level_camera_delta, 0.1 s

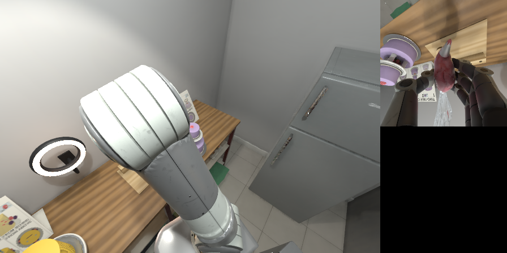R -176 697 477, -18 87 47, -92 2 -39, 22, tips 0 -22 176, 30 21 179, 0 23 179, -30 18 177. Base. Camera 962, 0 70 71, 100 0 0

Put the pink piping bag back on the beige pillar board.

R481514484493489494484t500506498i500495499m500493498r500498500 B500500500
